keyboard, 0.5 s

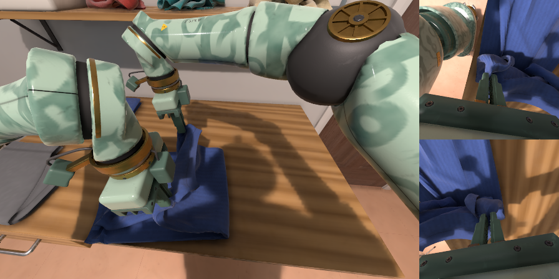R -80 277 330, 15 99 1, -2 -1 100, 7. L -85 281 125, 15 99 0, -2 0 100, 4. Base. Head 0 45. Camera 1206, 0 70 71, 100 0 0

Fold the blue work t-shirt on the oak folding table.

L> x3 B 0 5 0.0
